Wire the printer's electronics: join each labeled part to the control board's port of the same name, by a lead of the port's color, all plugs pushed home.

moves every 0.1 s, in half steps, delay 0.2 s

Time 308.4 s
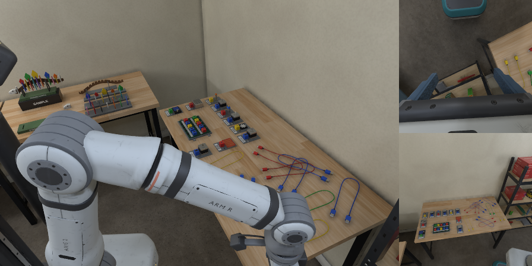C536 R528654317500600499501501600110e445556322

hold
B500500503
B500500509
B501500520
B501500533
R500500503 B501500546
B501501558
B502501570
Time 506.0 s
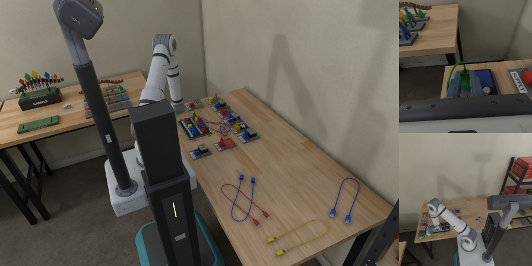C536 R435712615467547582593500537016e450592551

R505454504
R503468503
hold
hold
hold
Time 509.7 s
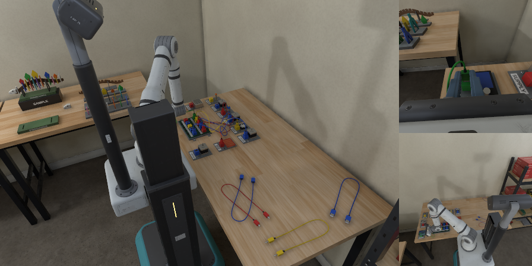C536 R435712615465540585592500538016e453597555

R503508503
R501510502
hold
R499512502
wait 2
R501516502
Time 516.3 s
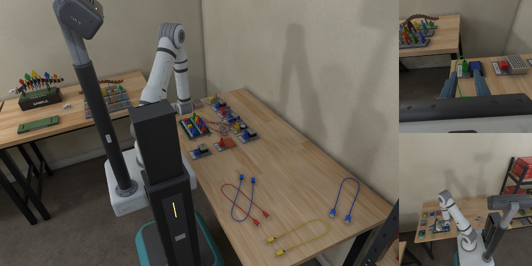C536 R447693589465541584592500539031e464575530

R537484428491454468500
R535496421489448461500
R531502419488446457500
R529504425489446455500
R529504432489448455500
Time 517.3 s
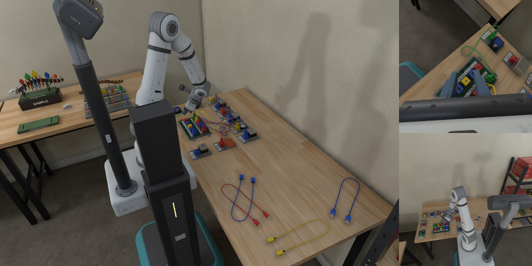C536 R466689557457582538523470593031e459560501

R561500472491452453500
R561500471491450453500
R564500469489450453500
R564498467489450453500
R565498463489448455500
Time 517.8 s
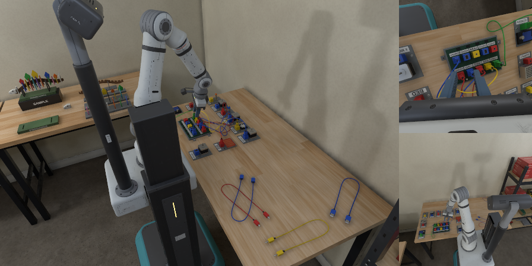C536 R482689549483597518470478593031e454558498

R567496458489446455500
R571496453488446457500
R579494445488444457500
R587494434490448457500
R596492425499462462500
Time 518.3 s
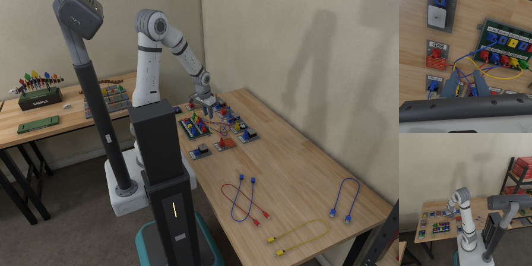C536 R500688539517598508427507568031e451556493

R601492416509482469500
R601490409522506477500
R592488403531520482500
R582486395529516482500
R573486390517502480500
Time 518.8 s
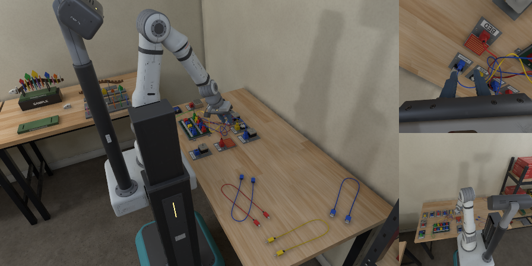C536 R525686519541589520421524556031e456556484

R559488397503484482500
R541492406496470484500
R512494420493464489500
R482496434490462493500
R458496452489460497500
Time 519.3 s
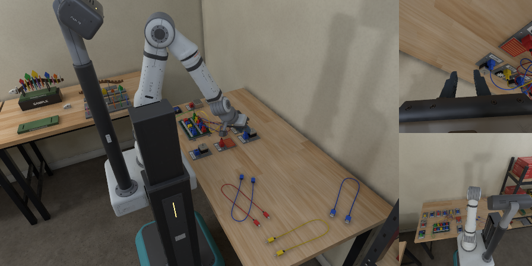C536 R539683494550580534418530549031e462557473

R447500461490460499500
R451500468491464502500
R459500475493470502500
R477500487495482503500
hold
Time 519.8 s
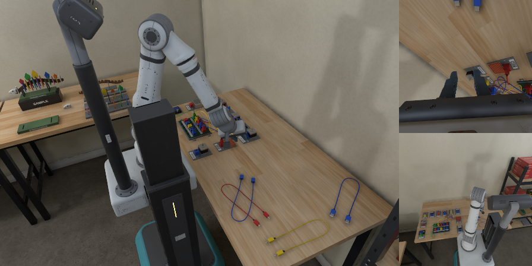C536 R529683482539582542408535517031e458556468

R499500502
R499500502
B499500500
B493500500
B482500500
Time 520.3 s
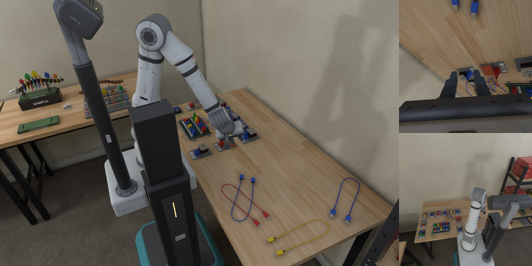C536 R526683481536583543407534511031e457556468

B473500500
B469500500
B471500500
B479500500
hold
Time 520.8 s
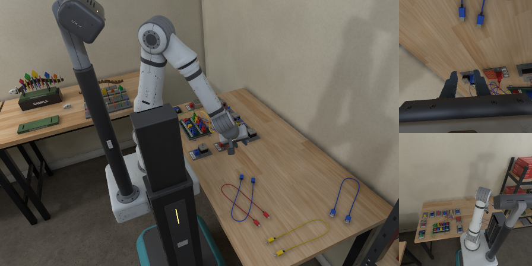C536 R531683471536583543407534512031e462556456

hold
hold
hold
hold
hold
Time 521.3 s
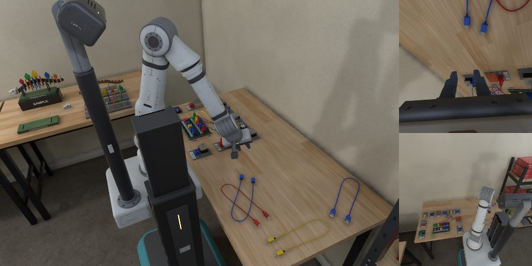C536 R532683467536583543407534512031e463556454

hold
hold
R500484500501500498500
R500474500
R498494499501502502500
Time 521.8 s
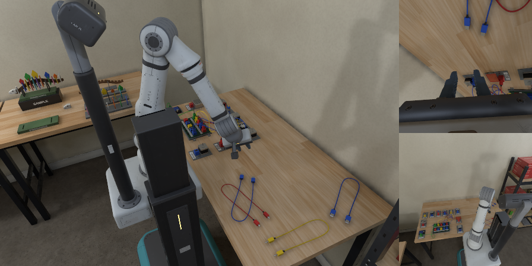C536 R532683467536583543407534512031e462556454

R498532501502504513500
R499570502506504523500
R498588501508504528500
R494596500510504530500
R494592500508506528500
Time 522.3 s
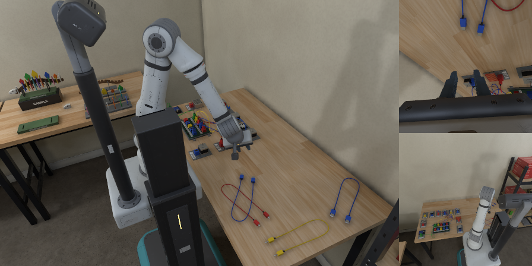C536 R532689468528585545404524515031e474560451

R494580500506504523500
R496564501503504518500
R498548501502502513500
R498534501502502509500
R498518499
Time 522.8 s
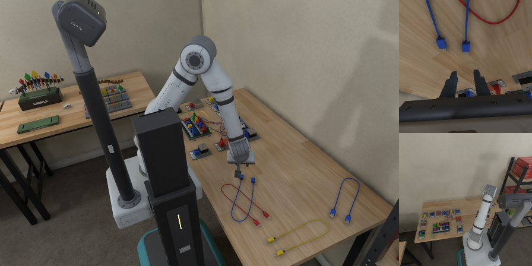C536 R531710468512586549402502519031e496572446

hold
R500500500
hold
hold
hold
R496510484500504500500
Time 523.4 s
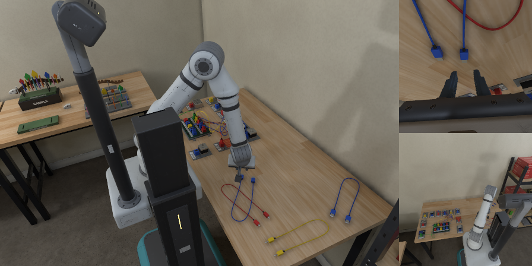C536 R531713468510586549402500520031e498574446

R492520470500510500500
R490532470500510500500
R493538481500506500500
R498534493
R502524499
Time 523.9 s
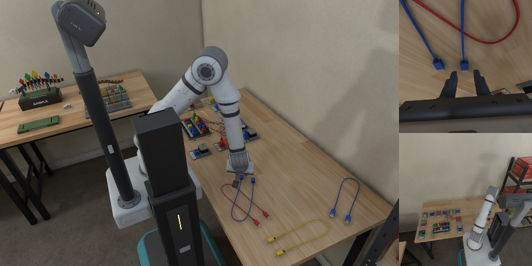C536 R529719463512586549403500525031e502578440

R502512501
R499504502
hold
R498500499500500500469
R500500500
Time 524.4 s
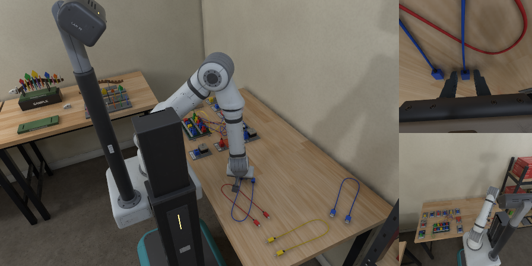C536 R529722463513586549403500525031e505581440

hold
hold
hold
hold
hold
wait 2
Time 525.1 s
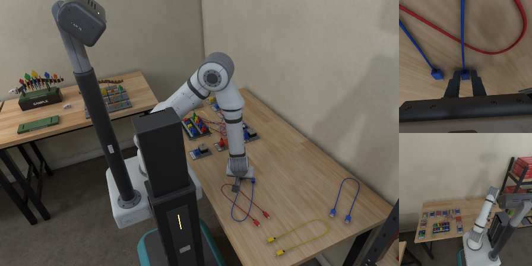C536 R529722463513586549403500525016e505581440

hold
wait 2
R500482500
R500464500498502499500
R502444499490502491500
R506430495482502484500
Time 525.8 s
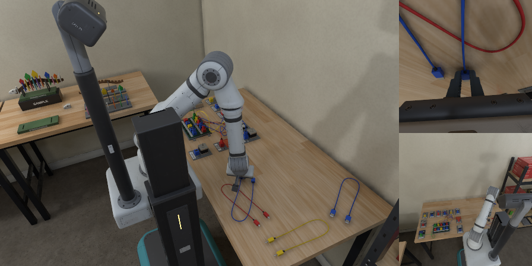C536 R529719463513586548403500526016e502578441

R514410488476504476500
R525394480471508470500
R537384476469510465500
R542380473469510464500
R542380473471512464500
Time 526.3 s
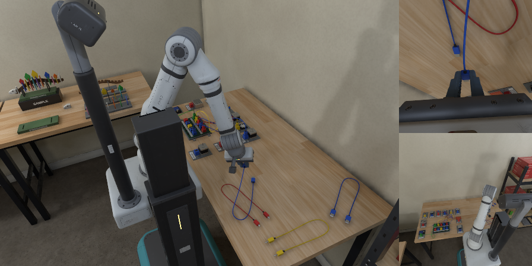C536 R533698459532590531407523528016e481563449

R537376474473514465500
R530374476477514466500
R523378478479514466500
R514408481485512474500
R507442490490508484500
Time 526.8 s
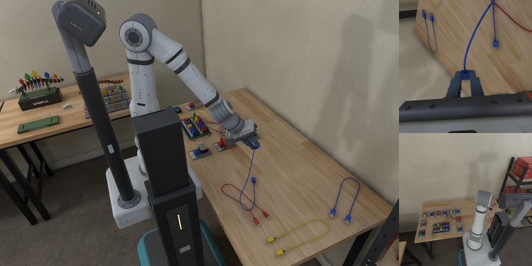C536 R542667453561579504423557528016e447553459

R506460494495506490500
R506464495494506492500
R502466494494506492500
R500466494494506492500
R502464494494506492500
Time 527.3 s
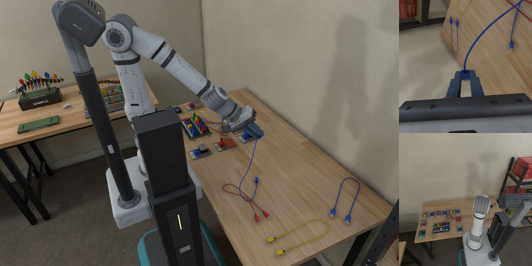C536 R544653450570571493433569527016e432553461

R501448490493508489500
R500412485491512481500
R500384479491516474500
R504384480493518475500
R512400483496518480500
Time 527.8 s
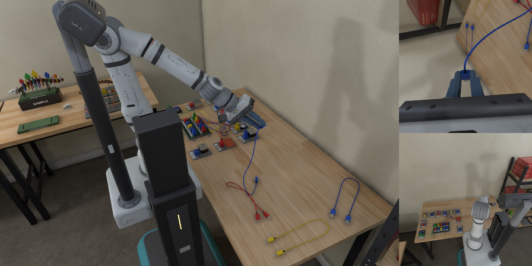C536 R544634447579559481447580528016e417555461

R513416485496514484500
R510424486498512485500
R508426486500512487500
R510428486500514487500
R510428488502514488500
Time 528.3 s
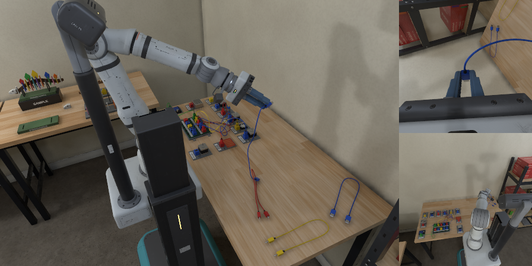C536 R547612442583546470463587532016e410556460

R510430488502512488500
R507432490501512490500
R507438492500510492500
R504446495502506494500
R502460499501502496500
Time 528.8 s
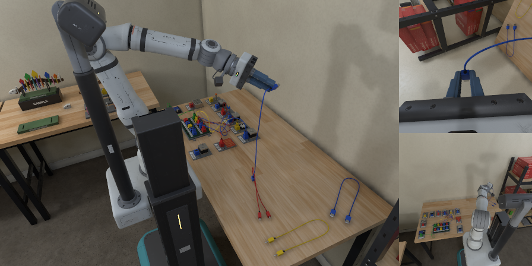C536 R549594440583539461475590536016e409557459

R500480500
hold
hold
hold
hold
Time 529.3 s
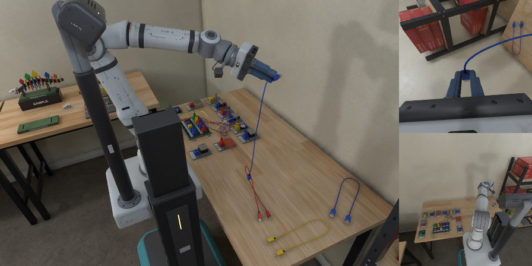C536 R549589439584538460477590537016e408557459

hold
hold
hold
hold
hold
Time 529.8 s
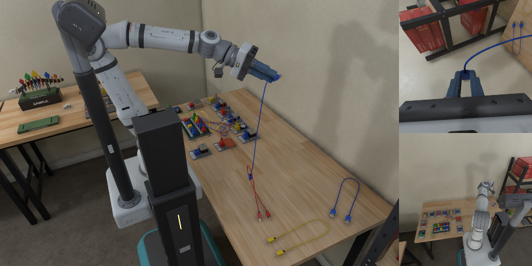C536 R549589439584538460477590537016e408557459

hold
hold
hold
hold
hold
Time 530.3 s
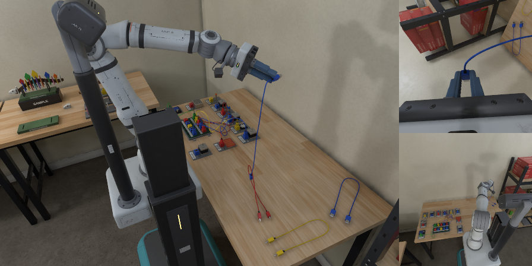C536 R549589439584538460477590537016e408557459

R486500506500502500500
R467500513
R444498521499504502500
R429498527
R424500531
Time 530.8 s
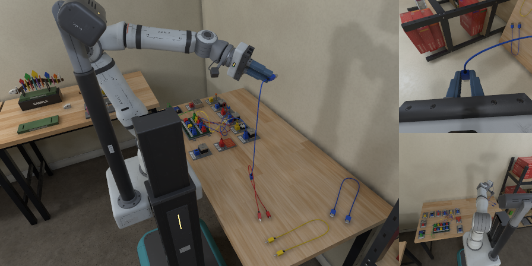C536 R545589441583537459478590537016e405558458

R423500533500500500500
R432500530
R445500523500498500500
R461500517500496500500
R471500512
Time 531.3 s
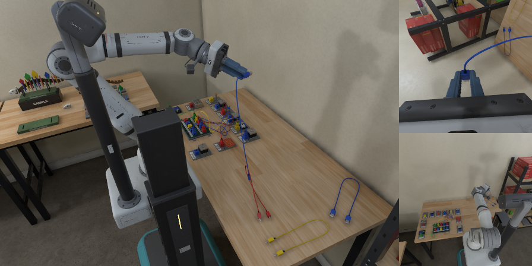C536 R525589449583537458478590537016e389567443

R485500508
R495500503502500501500
hold
R500500500
hold
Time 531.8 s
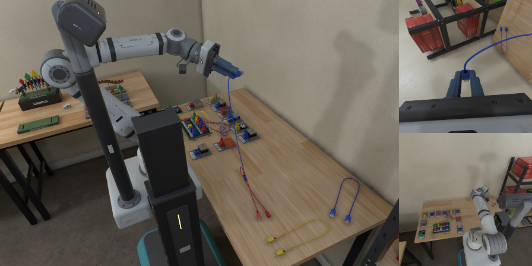C536 R521589451583538460477590537016e387569439

hold
hold
hold
hold
hold
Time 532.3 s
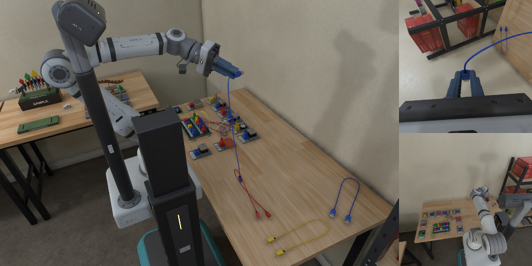C536 R521589451583538460477590537016e387569439

hold
hold
hold
hold
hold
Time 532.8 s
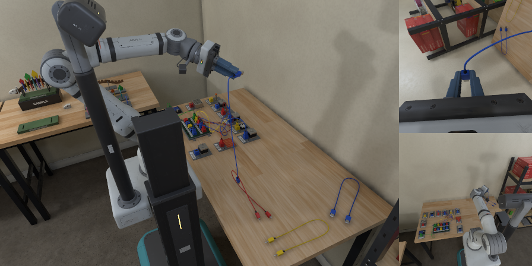C536 R521589451583538460477590537016e387569439

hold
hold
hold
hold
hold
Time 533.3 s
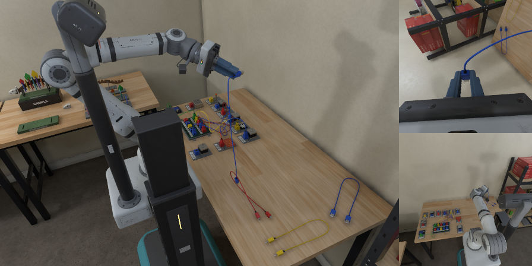C536 R521589451583538460477590537016e387569439

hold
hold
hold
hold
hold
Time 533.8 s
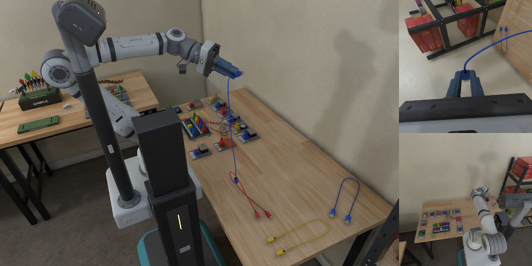C536 R521589451583538460477590537016e387569439

R509500517499500502500
R519500535499500504500
R532502554498502506500
R536502567498504508500
R530500580498504508500
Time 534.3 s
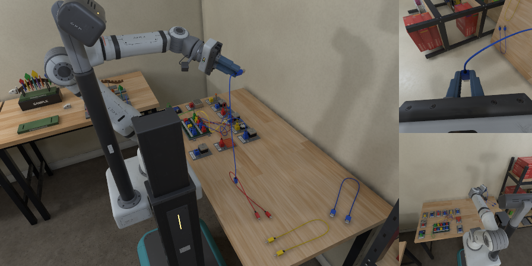C536 R525590457582540459475590537016e395565437

R519500587498504506500
R499500571497502503500
R493500538
R495500509
hold
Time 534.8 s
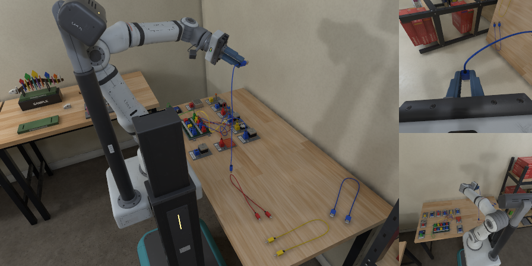C536 R528590475579542456473589536016e414558438

hold
hold
hold
hold
hold
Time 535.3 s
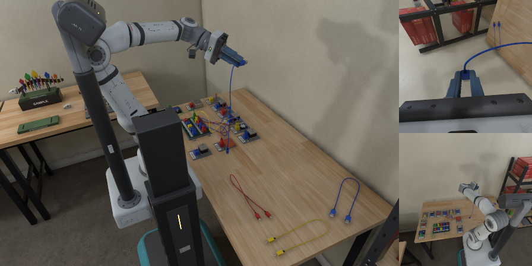C536 R528590474579542456473589536016e414558438

hold
hold
hold
hold
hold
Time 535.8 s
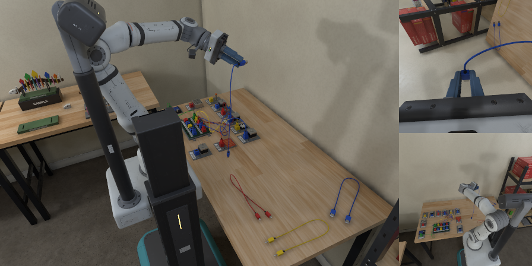C536 R528590474579542456473589536016e414558438

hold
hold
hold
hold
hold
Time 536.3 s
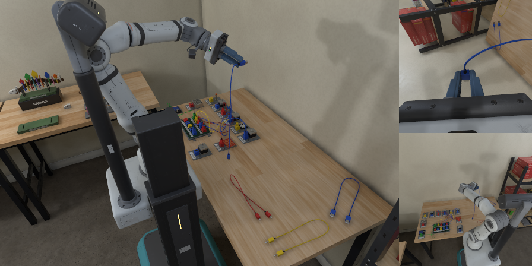C536 R528590474579542456473589536016e414558438

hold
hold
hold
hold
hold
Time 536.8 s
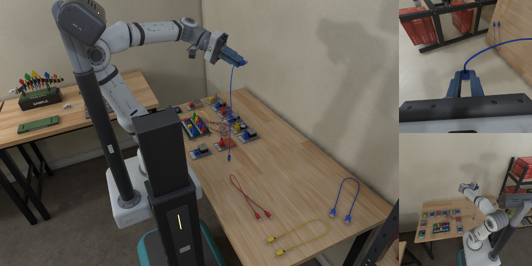C536 R528590474579542456473589536016e414558438

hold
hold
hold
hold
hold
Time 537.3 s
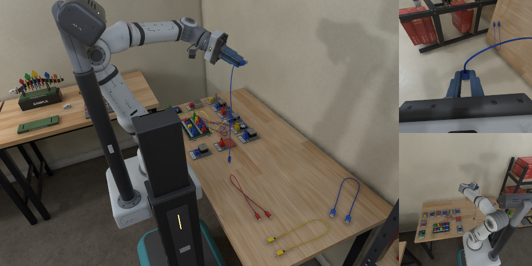C536 R528590474579542456473589536016e414558438

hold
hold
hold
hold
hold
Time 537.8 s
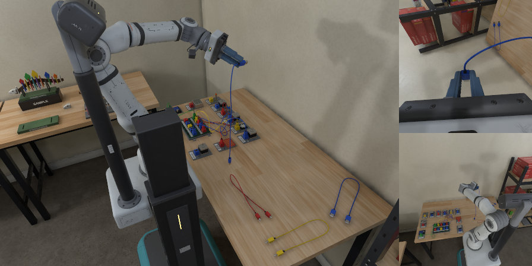C536 R528590474579542456473589536016e414558438

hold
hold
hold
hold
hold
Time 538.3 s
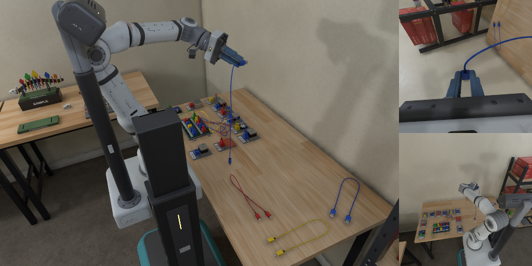C536 R528590474579542456473589536016e414558438

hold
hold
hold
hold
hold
